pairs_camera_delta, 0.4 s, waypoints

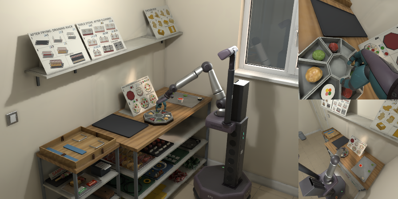R 104 101 3303, 0 93 37, -100 4 -9, 30, tips 15 16 124, 15 78 125, 7 43 73, -10 39 64, -22 40 56. Base. Camera 1406, 0 -93 -37

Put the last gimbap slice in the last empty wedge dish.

position x=+116 y=-47 z=+114 rotation rx=-0.1 ry=+26.0 rz=+10.2 grip=+1 thumb thumb_x=+0 thumb_y=+0 thumb_z=+0 index index_x=+0 index_y=+0 index_z=+0 middle middle_x=+0 middle_y=+0 middle_z=+1 ring ring_x=+0 ring_y=+1 ring_z=+2 little little_x=+1 little_y=-1 little_z=+3 | base forward=+0 left=+0 turn_left=+0.0
